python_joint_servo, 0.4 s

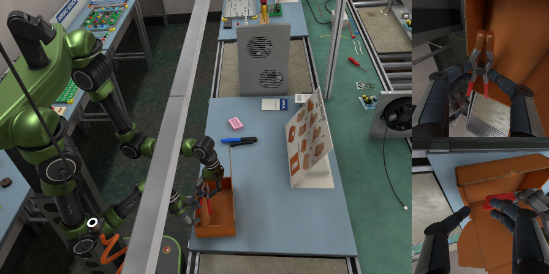R joints -31 -16 125 -36 -100 -58, 422 -100 141, 47 23 -85, -6 97 23, 35, tips 0 -26 146, 12 25 147, -12 26 147. L joints -21 7 102 4 -87 -150, 456 9 119, -36 -26 -89, 93 -1 -38, 23, tips 0 21 145, 12 -18 146, -12 -22 146. Torso joints 713. Base. Camera 595 -920 1342, -8 72 -69, 99 0 -11
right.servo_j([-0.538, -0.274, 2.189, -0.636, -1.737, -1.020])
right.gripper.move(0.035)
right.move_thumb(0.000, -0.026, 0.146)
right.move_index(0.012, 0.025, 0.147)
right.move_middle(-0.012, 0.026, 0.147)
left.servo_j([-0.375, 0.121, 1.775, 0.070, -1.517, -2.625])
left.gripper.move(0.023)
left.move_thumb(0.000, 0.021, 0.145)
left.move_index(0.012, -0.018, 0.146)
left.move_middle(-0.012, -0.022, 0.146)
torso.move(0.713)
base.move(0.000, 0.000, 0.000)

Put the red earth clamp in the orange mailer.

right.move_index(0.012, 0.025, 0.146)
left.servo_j([-0.376, 0.103, 1.649, 0.072, -1.372, -2.635])
left.gripper.move(0.009)
left.move_thumb(0.000, -0.003, 0.135)
left.move_index(0.012, 0.003, 0.138)
left.move_middle(-0.012, -0.002, 0.139)
